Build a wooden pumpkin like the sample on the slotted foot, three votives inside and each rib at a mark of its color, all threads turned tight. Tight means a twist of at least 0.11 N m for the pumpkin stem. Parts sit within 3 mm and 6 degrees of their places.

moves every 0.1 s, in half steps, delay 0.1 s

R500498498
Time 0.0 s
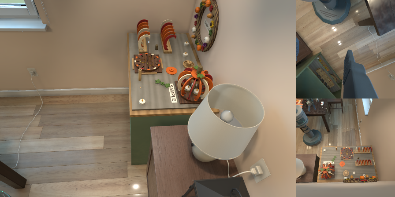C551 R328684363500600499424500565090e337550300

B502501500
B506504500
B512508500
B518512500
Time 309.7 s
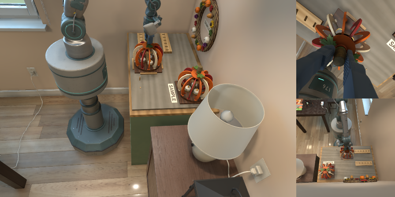C551 R508686514500600499544499410026e444553498

hold
hold
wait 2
R498496500500500500511
hold
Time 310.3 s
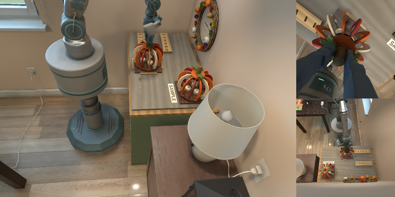C551 R508686514500600499544500410026e444553498

hold
hold
R500498500500484500500
R504498498500458500500
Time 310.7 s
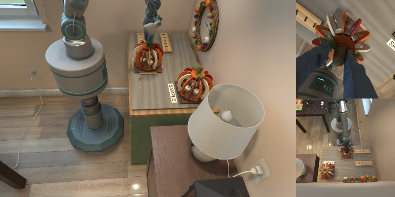C551 R508685514500600499545500411037e444553498

R508498499500430500500
R509498505500408500500
R507498511500394500500
R503496514500390500500
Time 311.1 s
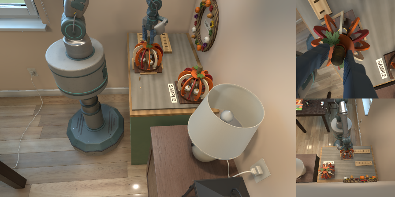C551 R510686515500600500586500449037e445554498

R501496514500390500500
R497498514500390500500
R495498515500390500500
R491498513502390500500
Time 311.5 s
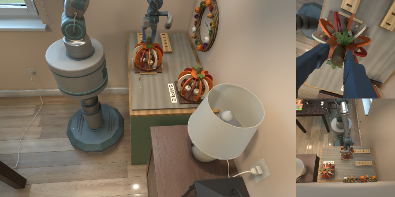C551 R511685518499600500596501528037e446554500

R489496511502390500500
R487496507500390500500
R484498506500390500500
R484498504500390500500
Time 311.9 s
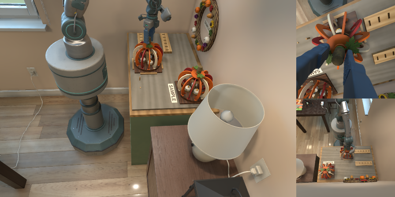C551 R509685520500600500544501590037e445554500

R484498502500390500500
R484498498500390500500
R483498494500390500500
R485498491500390502500
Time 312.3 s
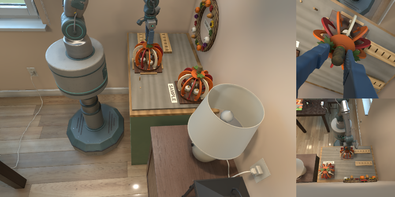C551 R506685520500600500464500593037e443553500

R487498489500390502500
R489498487500390500500
R490496485500388500500
R494496484500388500500
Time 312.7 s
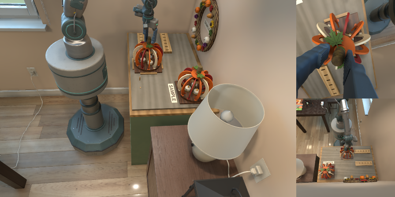C551 R503685518500600500407500537037e441552499

R498498484500390502500
R500500484498390500500
R505498485498390500500
R505498487500390500500
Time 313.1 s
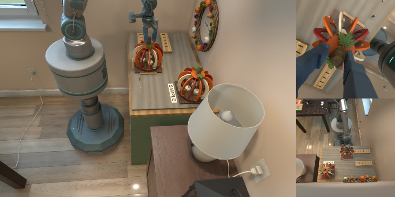C551 R503685515500600500410500456037e441552498

R509498489500390500500
R511498489498390500500
R512498495498400500500
R508498499500416500500
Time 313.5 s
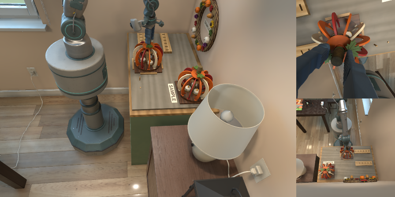C551 R506685513499600500470500405037e442552497

R504498504500444498463
R500496504500476498500
hold
R498498500500500500500
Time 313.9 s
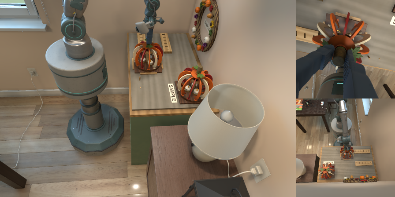C551 R507685514499600500504500400025e443553498

hold
hold
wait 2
R496496498502528500500
R494496499502558500500
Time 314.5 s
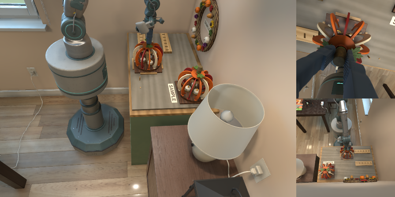C551 R507686514499600500501500400024e443553498

R490496501502584500500
R488496503502602500500
R490496505502610500500
R491496507502610500500
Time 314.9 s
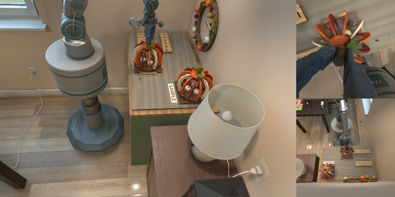C551 R505686514500600500440499420024e442552498

R493496509502610500500
R493496511502610500500
R497496510502610500500
R499496510504610500500
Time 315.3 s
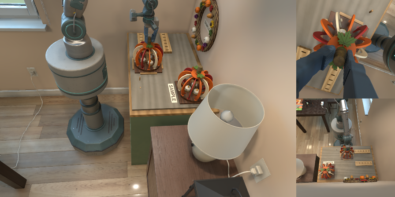C551 R504686517499600500400499490024e442552499

R501496510502610498500
R503496508502610498500
R505496508502610498500
R505496506502612498500
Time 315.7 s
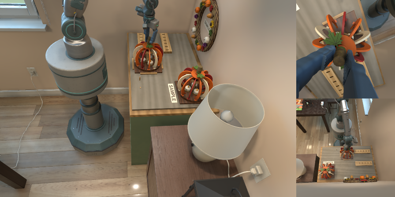C551 R505686519499600501425499566024e442552499

R506496503500612500500
R508496501500610500500
R510496499502610500500
R510496497502610498500
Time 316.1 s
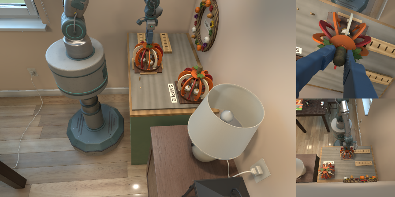C551 R507686520500600500498500600024e444553500

R508496495500610500500
R507496493500610500500
R505496491500610500500
R503496490500610500500
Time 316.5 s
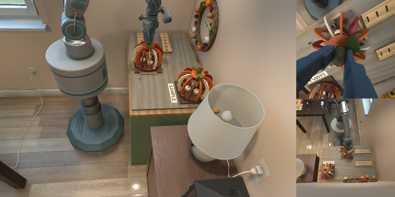C551 R509686519500600501572500569024e445554500

R501496490500610500500
R499496488500610500500
R497496488500610500500
R495496488500612500500
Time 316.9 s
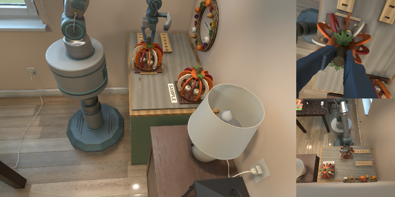C551 R510686516500600501600500494024e445554499

R493496491500612500500
R491496491500608502500
R491496493500592502500
R492496497500570502500
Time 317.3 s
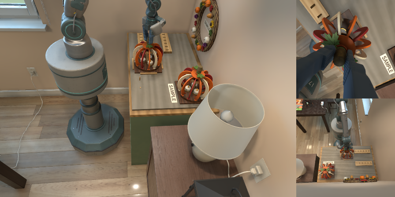C551 R509686514500600500565500424024e445553498

R494496499500540502500
hold
R498496500
hold
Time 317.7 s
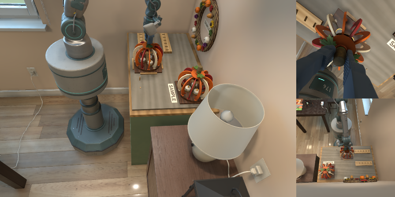C551 R508686514500600499544500410024e444553498

R498496500502500500512
hold
hold
hold
R498498500500496500500
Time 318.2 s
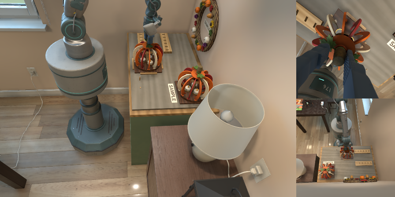C551 R508686514500600500544500410036e444553498

R502498498500472500500
R508498497500444500500
R508498503500418500500
R509498509500400498500
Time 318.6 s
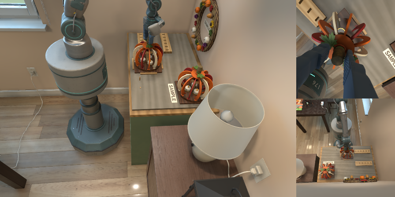C551 R510686514499600500567500426036e445553498

R505496514500392498500
R501496514500390500500
R499498514500388500500
R497498512500388500500
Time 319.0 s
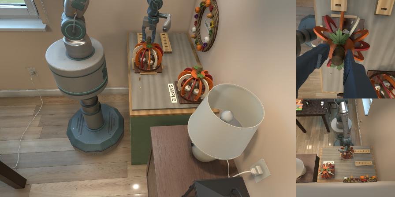C551 R511686517499600500600501498036e446554499

R493498513502390498500
R489498513502390498500
R487498509500390500500
R487496507500390500500
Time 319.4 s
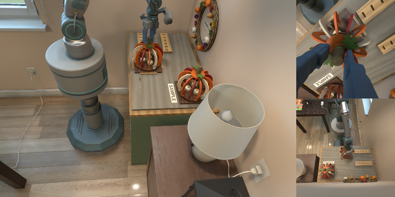C551 R510686520500600500569500572036e446554500

R484496506500390500500
R482498502500390500500
R484498500500390500500
R483498496500390500500
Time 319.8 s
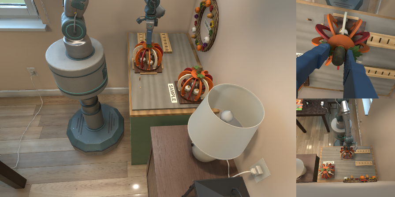C551 R507686521500600500494500600036e444553501

R483498494500390500500
R485498491500390500500
R489498487500390500500
R490498485500390500500
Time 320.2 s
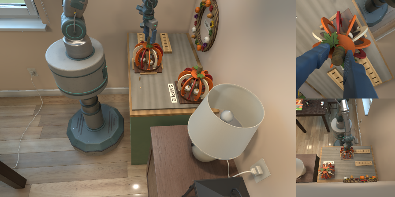C551 R504686519500600500423500563036e442552500

R494498484500390500500
R496498484500390500500
R498498484498390500500
R502498484498390500500
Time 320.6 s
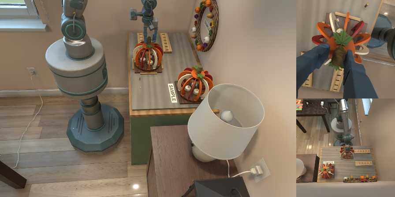C551 R503686516500600501401500486036e441552498

R505498485500390500500
R507498487500390500500
R509498489498388498500
R511498493498392498500
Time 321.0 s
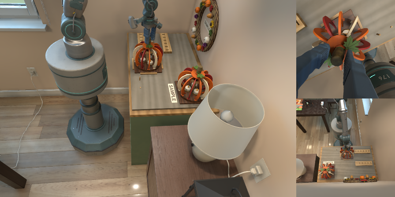C551 R505686514499600501443501418036e442552497

R510498497500408498500
R508498501500430500463
R502496504498460500500
hold
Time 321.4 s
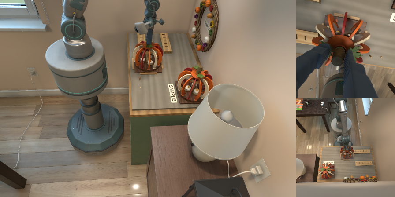C551 R507686513499600501501501400036e443553497

R498498502
hold
hold
hold
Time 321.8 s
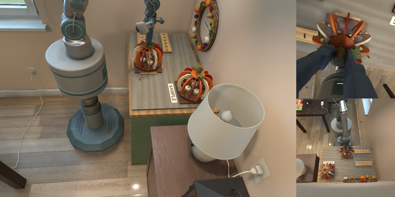C551 R507686514499600500503500400026e444553498

hold
R496498500502528500500
R492498501502558500500
R490498503502584500500
R490498505502600500500
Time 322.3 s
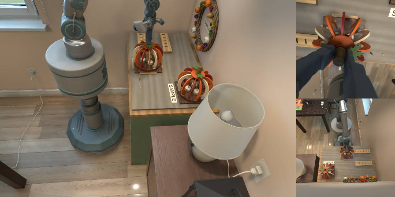C551 R506686514499600500482500402026e443553498

R491498507502608500500
R491498509502610500500
R493498509504610500500
R495498511504610498500
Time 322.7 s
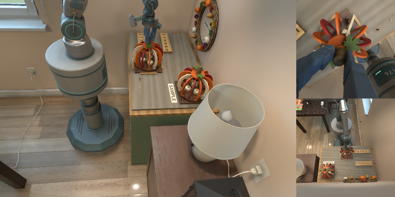C551 R504686515499600500418499442026e442552498

R499498510502612498500
R501498510502612498500
R503498510502610498500
R505498510502610498500
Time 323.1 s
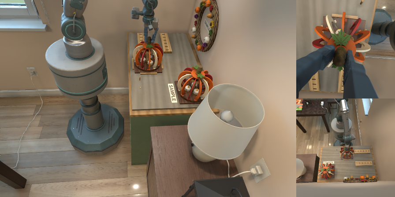C551 R504686517499600500402499521026e442552499

R507498507502610498500
R507496505502610498500
R508496503502610498500
R508498501502610498500
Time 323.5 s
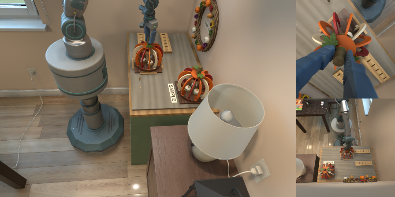C551 R505686520500600500449500586026e443553500

R510498497502610500500
R508498495502610500500
R507498493500612500500
R507498491500612500500
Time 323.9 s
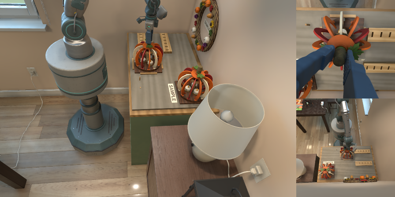C551 R508686520500600501529499596026e444553500

R505498489500610500500
R503498488500610500500
R499498486500610500500
R497498486500610500500
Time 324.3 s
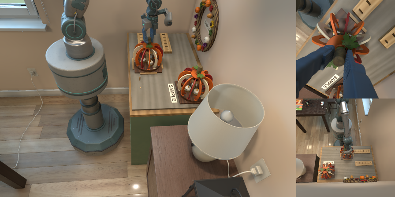C551 R510686518500600501590500544026e445554500

R495498486500610500500
R495498488500610502500
R491498489502610502500
R489498491502608502500
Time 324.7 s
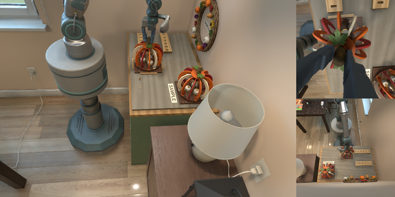C551 R510686516500600500593500464026e445554499

R489498493500592502500
R489498495500572502500
R494498499500540502500
hold
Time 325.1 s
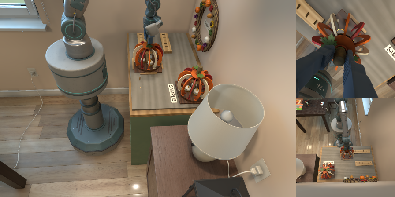C551 R509686514501600500549500413026e444553498

R496498500502502502500
hold
hold
R498498500500498502511
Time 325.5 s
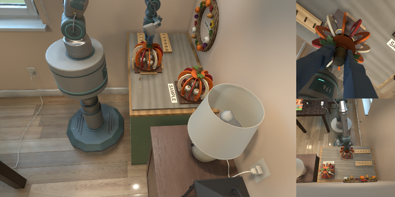C551 R508686514500600500543500410026e444553498

hold
R498498500502500500500
hold
R498498502500496500500
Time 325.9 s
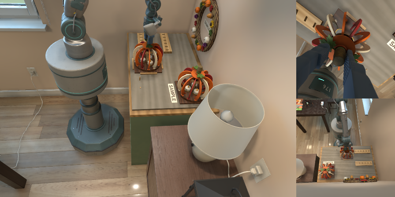C551 R508686514500600500544500410037e444553498

R502498500500472500500
R506498499500446500500
R508498503500420500500
R509498507500402500500
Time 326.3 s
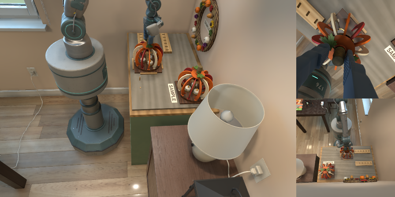C551 R509686514500600500561500421037e445554498

R505498512500394500500
R501498514500394500500
R499498514500394500500
R497498512502392500500
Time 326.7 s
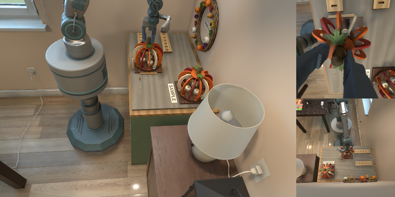C551 R511686516499600500599501484037e447554499

R495498513502392500500
R491496513502394498500
R489496511500394498500
R487498507500392500500
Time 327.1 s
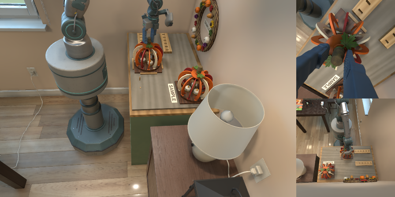C551 R510686519499600500580501560037e446554500

R484498506502392500500
R484498504502394500500
R484496500500394500500
R484496498500394500500
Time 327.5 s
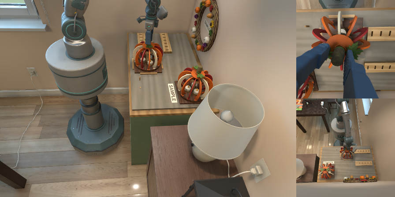C551 R507686521499600500512500599037e445554501

R483498496502394500500
R485498491502392500500
R489498489500392500500
R489498487500394500500
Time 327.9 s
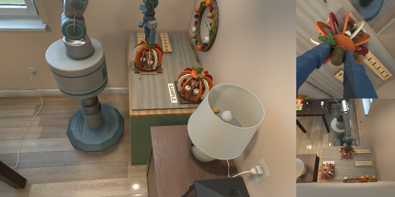C551 R505686520500600501437499578037e442553500

R490498485500394500500
R494498484500396500500
R499498488500410500500
R503498490498430500463
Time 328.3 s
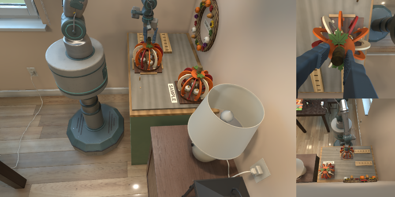C551 R503686517499600501401499510037e441552499

R503498494498462500500
R502498500500488500500
hold
hold
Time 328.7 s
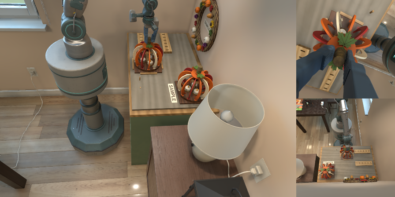C551 R504686516499600500403499477025e442552498

hold
R500498500
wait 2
R500498504500528500500
R499498506500558500500
R501498508500584498500
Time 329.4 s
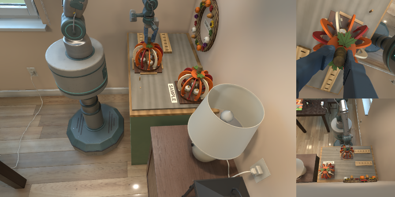C551 R504686516499600500401499485025e442552499

R501498510502600498500
R503498510502608498500
R505498510502610498500
R507498507502610498500
